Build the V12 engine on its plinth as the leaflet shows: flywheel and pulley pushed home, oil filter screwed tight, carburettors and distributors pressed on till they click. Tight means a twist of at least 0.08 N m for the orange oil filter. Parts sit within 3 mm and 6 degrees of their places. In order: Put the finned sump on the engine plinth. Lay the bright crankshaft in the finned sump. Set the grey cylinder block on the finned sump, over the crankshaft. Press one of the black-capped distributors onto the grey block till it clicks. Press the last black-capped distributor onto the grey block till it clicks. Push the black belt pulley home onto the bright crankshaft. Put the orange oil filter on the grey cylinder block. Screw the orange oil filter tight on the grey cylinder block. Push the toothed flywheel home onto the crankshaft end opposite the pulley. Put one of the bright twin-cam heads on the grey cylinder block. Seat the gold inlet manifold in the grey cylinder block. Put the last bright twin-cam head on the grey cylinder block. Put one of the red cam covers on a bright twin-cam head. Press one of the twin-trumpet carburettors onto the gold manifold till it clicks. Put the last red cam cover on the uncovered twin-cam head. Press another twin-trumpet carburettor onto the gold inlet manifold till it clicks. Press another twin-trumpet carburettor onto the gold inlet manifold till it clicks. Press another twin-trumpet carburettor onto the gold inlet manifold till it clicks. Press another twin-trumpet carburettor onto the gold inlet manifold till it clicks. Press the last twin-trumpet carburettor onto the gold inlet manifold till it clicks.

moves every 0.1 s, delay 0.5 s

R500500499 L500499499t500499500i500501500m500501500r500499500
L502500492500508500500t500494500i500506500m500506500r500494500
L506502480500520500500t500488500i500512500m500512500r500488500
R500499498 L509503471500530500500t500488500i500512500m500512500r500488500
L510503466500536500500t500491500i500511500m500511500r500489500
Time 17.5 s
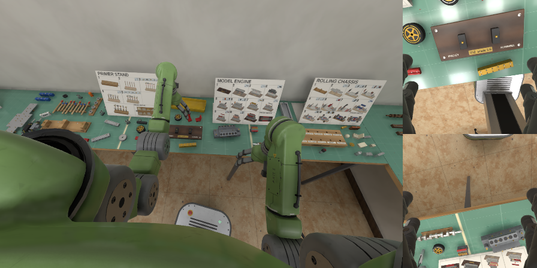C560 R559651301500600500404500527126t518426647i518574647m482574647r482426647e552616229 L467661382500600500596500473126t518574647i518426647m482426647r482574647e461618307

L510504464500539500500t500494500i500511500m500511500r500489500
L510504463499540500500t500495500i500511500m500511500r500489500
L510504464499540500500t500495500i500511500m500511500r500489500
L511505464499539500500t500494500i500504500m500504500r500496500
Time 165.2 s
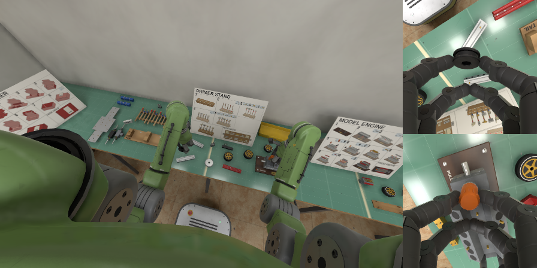C560 R600684320499600499555501583015t518484646i518515646m482505642r482495642e565641255 L480668334499600500431499572026t518517646i518475647m482494644r482507644e458625263

R499499497500513500500
R499500498500510500500
hold
hold
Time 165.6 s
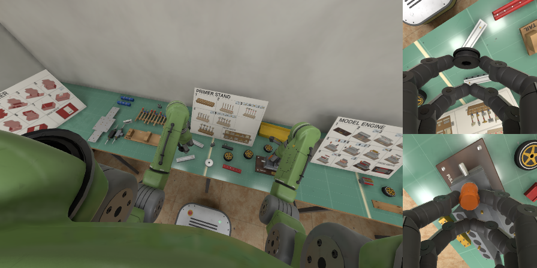C560 R600684320499600499568501573015t518484646i518515646m482505642r482495642e565641254 L480668334499600500431499572026t518517646i518475647m482494644r482507644e458625263

Rt502523489i501468483m500480489r500520489
Rt501511495i500484493m500490495r500510495
Rt499500500i500500501m500499500r500501500
Rt500499500i500501500m500501500r500499500
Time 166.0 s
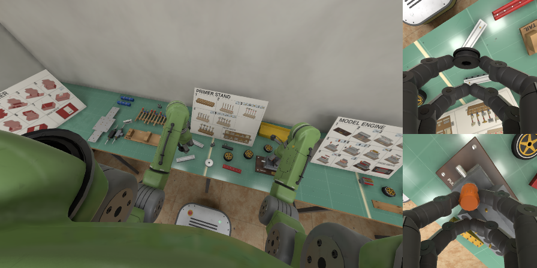C560 R599684319499600499580501560015t517484646i518515646m482505642r482495642e564642254 L480668334499600500431499572026t518517646i518475647m482494644r482507644e458625263

Rt500499500i500502500m500501500r500499500
Rt500499499i500502499m500502499r500498499
Rt500497500i500503500m500503500r500497500
Rt501495500i500505500m500510502r500490502
Rt502495500m500512503r500489503
Rt501498500i500503500m500511503r500489503
Rt501500500m500507502r500493502
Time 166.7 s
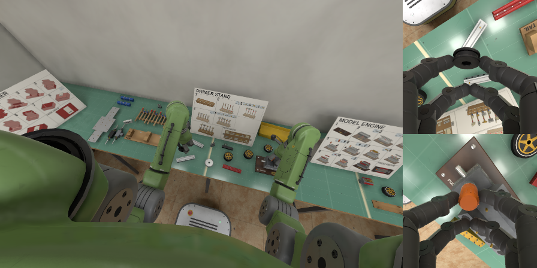C560 R599684319499600499581501559021t517481646i518518647m482507643r482492643e564642254 L480668334499600500431499572026t518517646i518475647m482494644r482507644e458625263

Rm500504501
Rr500498501
hold
Rr500499500
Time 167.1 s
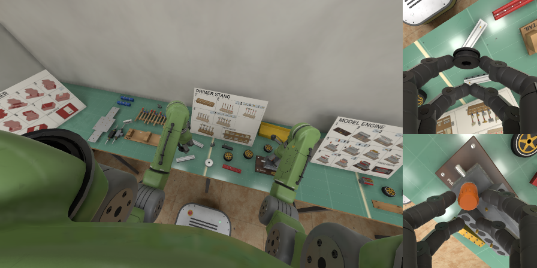C560 R599684319499600499581501559030t518476646i518522647m482518645r482482645e564642254 L480668334499600500431499572026t518517646i518475647m482494644r482507644e458625263

Rm500501501r500499500
R499490499
R497477499t500499500i500501500m500502500r500498500
R486472500501494500500t500494500i500507500m500507500r500493500
R471476501500484500500t500488500i500512500m500512500r500488500
R458484502499476500500t500485500i500515500m500515500r500485500
R451493503500472500500
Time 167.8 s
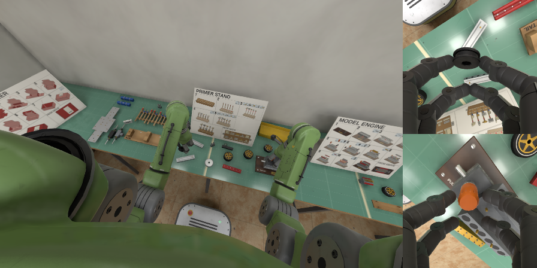C560 R599684319499600499581501559030t518477646i518523647m482522646r482478646e564642254 L480668334499600500431499572026t518517646i518475647m482494644r482507644e458625263

R450503503500472501500
R452512503499472501500
R453517504500472501500
R454519503500473501500
